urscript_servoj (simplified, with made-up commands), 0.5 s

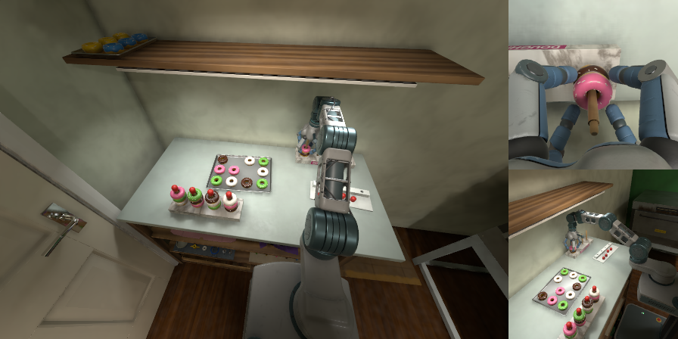R joints 1 2 55 48 -9 73 -39, 767 -13 83, 8 4 -100, 71 70 8, 63, tips 0 -41 157, 41 0 157, 0 40 157, -42 0 157. Torso joints 587. Base. Camera 18 174 707, 66 9 -75, 14 -99 0
servoj([0.0199, 0.0432, 0.9559, 0.8346, -0.1637, 1.2731, -0.6812])
rq_move(156)
set_thumb([0.000, -0.041, 0.157])
set_index([0.041, 0.000, 0.157])
set_middle([0.000, 0.040, 0.157])
set_ring([-0.042, 0.000, 0.157])
set_torso([0.587])
set_base([0.000, 0.000, 0.0000])

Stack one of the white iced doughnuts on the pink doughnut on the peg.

servoj([0.0858, -0.0168, 0.9797, 0.5927, -0.4247, 1.4806, -0.4200])
rq_move(124)
set_thumb([0.000, -0.050, 0.157])
set_index([0.051, 0.000, 0.157])
set_middle([0.000, 0.051, 0.157])
set_ring([-0.051, 0.000, 0.157])
